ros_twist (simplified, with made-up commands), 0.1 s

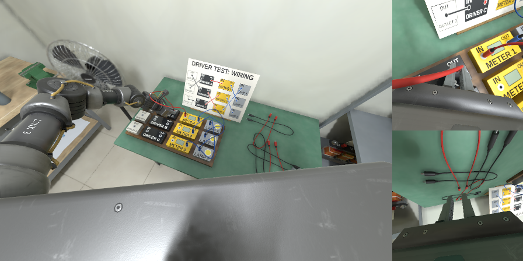R 202 -489 107, 73 -6 -69, 15 99 8, 20. L 638 92 65, 26 -53 -81, -91 -42 -1, 12. Base. Camera 111 -5 733, 49 -5 -87, -9 -100 0

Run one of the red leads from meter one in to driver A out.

right_twist: {linear: {x: -0.024, y: -0.004, z: -0.064}, angular: {x: -0.12, y: 0.31, z: 0.11}}
right_gripper: {position: 0.020}
left_twist: {linear: {x: 0.000, y: 0.000, z: 0.000}, angular: {x: 0.00, y: 0.00, z: 0.00}}
left_gripper: {position: 0.000}
cmd_vel: {linear: {x: 0.000, y: 0.000}, angular: {z: 0.00}}
